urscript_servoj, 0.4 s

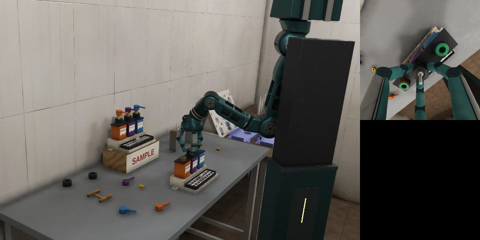R joints -73 1 117 -11 -79 -165, 206 336 140, 1 0 -100, -55 -83 -1, 35, tips 0 -26 153, 23 13 153, -21 12 154. Torso joints 836. Base. Camera -1226 788 702, 93 -26 -28, -25 -97 6
servoj([-1.2714, 0.0184, 2.0347, -0.1911, -1.3747, -2.8845])
rq_move(195)
set_thumb([0.000, -0.026, 0.153])
set_index([0.023, 0.013, 0.153])
set_middle([-0.021, 0.012, 0.154])
set_torso([0.836])
set_base([0.000, 0.000, 0.0000])

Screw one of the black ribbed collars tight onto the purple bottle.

servoj([-1.3880, 0.1120, 1.9181, -0.6254, -1.6732, -2.1757])
rq_move(228)
set_thumb([0.000, -0.014, 0.149])
set_index([0.008, 0.004, 0.146])
set_middle([-0.003, 0.002, 0.145])
set_base([0.000, 0.000, 0.0001])
